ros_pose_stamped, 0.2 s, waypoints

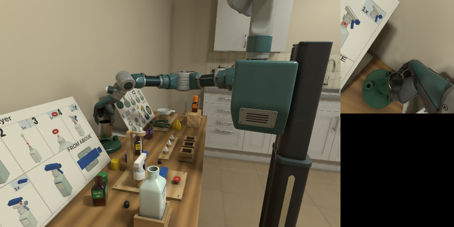R 668 36 125, 0 0 -100, 98 18 0, 33, tips 15 13 124, 15 77 125, 6 45 63, -10 43 56, -22 42 51. Base. Camera 73 730 420, 35 -90 -27, -93 -37 3
pose: {position: {x: 0.6678, y: 0.0358, z: 0.1251}, orientation: {x: -0.641, y: -0.767, z: 0.002, w: 0.001}}
gripper: {position: 0.0333}
thumb: {thumb_x: 0.0148, thumb_y: 0.0128, thumb_z: 0.1242}
index: {index_x: 0.0150, index_y: 0.0773, index_z: 0.1253}
middle: {middle_x: 0.0061, middle_y: 0.0448, middle_z: 0.0631}
ring: {ring_x: -0.0100, ring_y: 0.0429, ring_z: 0.0556}
little: {little_x: -0.0220, little_y: 0.0418, little_z: 0.0507}
base: {forward: 0.0000, left: 0.0000, turn_left: 0.000}

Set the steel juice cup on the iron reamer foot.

pose: {position: {x: 0.6713, y: 0.0384, z: 0.1095}, orientation: {x: -0.641, y: -0.768, z: -0.001, w: -0.001}}
gripper: {position: 0.0179}
thumb: {thumb_x: 0.0153, thumb_y: 0.0282, thumb_z: 0.1224}
index: {index_x: 0.0166, index_y: 0.0617, index_z: 0.1225}
middle: {middle_x: 0.0061, middle_y: 0.0449, middle_z: 0.0631}
ring: {ring_x: -0.0101, ring_y: 0.0435, ring_z: 0.0553}
little: {little_x: -0.0216, little_y: 0.0419, little_z: 0.0505}
base: {forward: -0.0002, left: -0.0001, turn_left: 0.000}
